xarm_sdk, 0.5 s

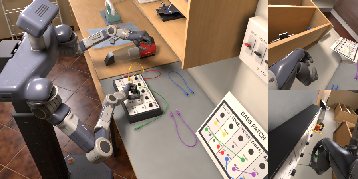R 463 160 955, 90 24 -36, -25 97 0, 0, tips 16 36 106, 19 56 109, 6 45 62, -10 44 56, -22 42 51. L 517 304 1166, 68 -30 -67, -61 28 -74, 8, tips 18 -30 107, 18 -64 108, 6 -43 74, -10 -41 66, -21 -39 60. Base. Camera 490 -1014 2053, -4 74 -67, 100 2 -3
right.set_servo_cartesian([463.0, 160.1, 954.7, 179.7, 69.1, -165.5])
right.set_gripper_position(0)
right.move_thumb(16.4, 35.7, 106.3)
right.move_index(19.2, 56.0, 108.9)
right.move_middle(6.4, 45.0, 62.2)
right.move_ring(-10.4, 43.7, 55.7)
right.move_little(-22.2, 42.4, 50.7)
left.set_servo_cartesian([516.7, 304.5, 1166.5, -132.1, 0.2, -114.3])
left.set_gripper_position(73)
left.move_thumb(17.6, -30.3, 106.6)
left.move_index(17.6, -63.5, 108.3)
left.move_middle(6.4, -43.4, 73.9)
left.move_ring(-9.7, -40.5, 66.4)
left.move_little(-21.5, -38.7, 59.9)
base.move(0.0, 0.0, 0.0)

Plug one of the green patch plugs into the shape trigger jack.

right.set_servo_cartesian([463.9, 159.3, 954.1, 179.4, 69.1, -165.8])
right.move_thumb(20.0, 48.2, 99.1)
right.move_index(20.6, 43.9, 101.8)
right.move_middle(6.4, 44.8, 62.5)
right.move_ring(-10.5, 43.7, 55.6)
right.move_little(-21.7, 42.5, 50.9)
left.set_servo_cartesian([516.8, 304.1, 1166.2, -132.2, 0.2, -114.3])
left.move_thumb(17.6, -30.2, 106.6)
left.move_index(17.5, -63.2, 108.2)
left.move_middle(6.3, -43.3, 74.0)
left.move_ring(-9.8, -40.6, 66.5)
left.move_little(-21.3, -38.6, 59.9)
base.move(0.1, 0.0, 0.0)
